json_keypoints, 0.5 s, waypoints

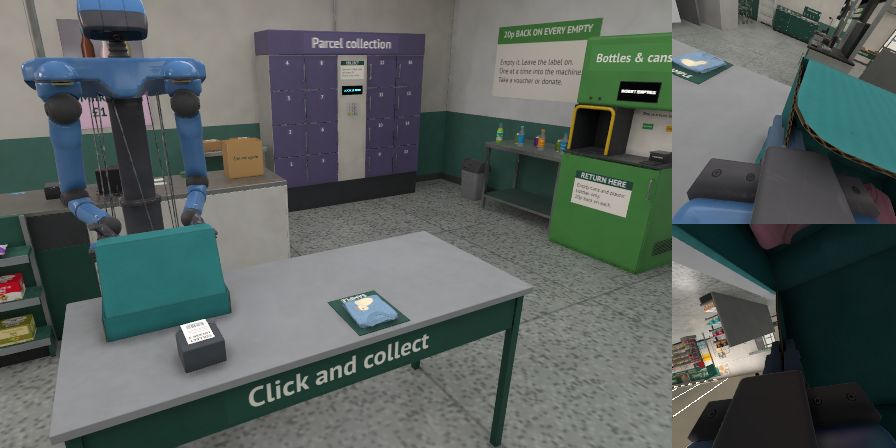R 500 -172 196, 92 -17 -36, 23 97 12, 7. L 509 181 199, 95 14 -28, 18 -98 11, 7. Base. Camera 2018 -93 830, -84 43 -34, 46 89 -1
{"right": {"points": [389.9, -151.2, 239.5, 496.6, -184.8, 194.2, 502.8, -158.7, 197.3]}, "left": {"points": [394.9, 164.2, 233.0, 511.1, 168.2, 200.3, 506.2, 194.5, 197.3]}, "base": [0.0, 0.0, 0.000]}

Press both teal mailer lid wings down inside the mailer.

{"right": {"points": [374.7, -150.2, 213.6, 485.4, -183.5, 179.2, 490.9, -159.7, 182.5]}, "left": {"points": [379.6, 164.4, 205.8, 498.3, 170.3, 184.8, 493.9, 194.2, 181.4]}, "base": [0.0, -0.1, 0.000]}
